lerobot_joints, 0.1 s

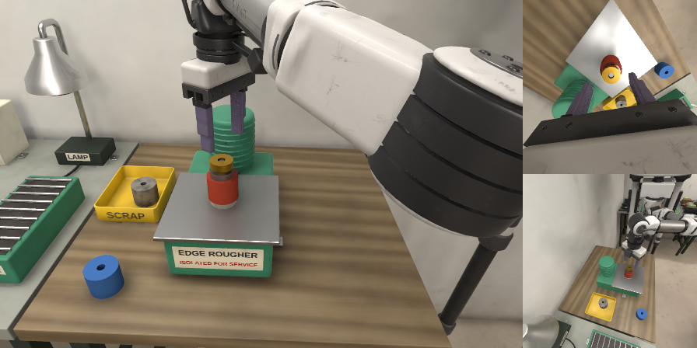R joints -45 99 77 107 78 100 148, 699 -80 234, 0 0 -100, 54 84 0, 65. Torso joints 646. Base. Camera 636 405 480, 0 -84 -55, -100 -1 2
{"j1.pos": -44.7, "j2.pos": 98.7, "j3.pos": 76.8, "j4.pos": 107.3, "j5.pos": 77.7, "j6.pos": 99.8, "j7.pos": 148.0, "grip.pos": 59, "t1.pos": 646.2, "forward.pos": 0.0, "left.pos": 0.0, "turn_left.pos": 0.0}

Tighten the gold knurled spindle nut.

{"j1.pos": -47.7, "j2.pos": 103.9, "j3.pos": 74.0, "j4.pos": 110.3, "j5.pos": 71.3, "j6.pos": 99.7, "j7.pos": 146.4, "grip.pos": 81, "t1.pos": 646.2, "forward.pos": -0.1, "left.pos": 0.1, "turn_left.pos": 0.0}
